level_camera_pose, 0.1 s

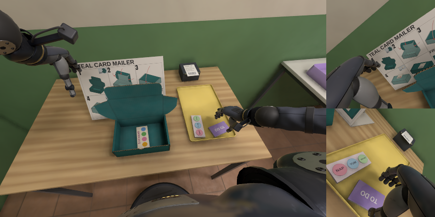R 293 563 325, 1 100 0, -40 1 92, 67, tips 15 6 124, 21 88 125, 4 88 125, -13 88 122, -27 87 110. L -284 286 325, 0 100 0, 25 0 -97, 96, tips 15 12 123, 21 -106 124, 4 -106 125, -13 -107 122, -28 -104 102. Base. Head -15 54. Camera 1412, 0 81 59, 100 0 0
R573641331501600500460501592067t500500500i500500500m500500500r500500500l500500500 L429572331500600500525500403096t500500500i500500500m500500500r500500500l500500500 B500500500 E500500

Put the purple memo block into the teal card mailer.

R573647331501600500460500592067l499504499
